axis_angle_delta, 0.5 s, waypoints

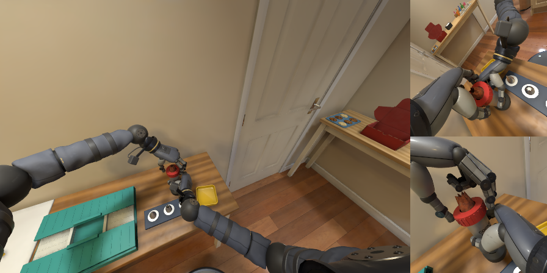R 535 58 971, 57 66 -49, 77 -64 4, 24, tips 15 25 123, 23 62 124, 6 66 125, -10 44 55, -22 42 51. L 526 47 1046, 0 0 -100, 25 97 0, 67, tips 16 -6 124, 24 -87 125, 6 -88 126, -10 -41 66, -22 -39 60. Base. Camera 132 -17 1564, 74 -16 -65, -21 -98 0

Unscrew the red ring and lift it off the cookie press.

right position: 0.0 0.0 0.0; rotation: 0.62 0.77 0.14 0.3; gripper: 0.9; thumb: -0.2 3.6 -1.4; index: -0.1 -1.0 -0.3; middle: -0.1 -2.2 -1.2; ring: 0.0 -0.1 0.0; little: 0.0 0.0 0.0
left position: 0.0 -0.2 0.1; rotation: 0.00 0.00 -1.00 63.7; gripper: 6.4; thumb: -0.1 -0.2 0.0; index: 0.0 0.2 0.0; middle: 0.0 0.3 0.0; ring: 0.0 0.0 0.0; little: 0.0 0.0 0.0
base: 0.0 0.0 0.0
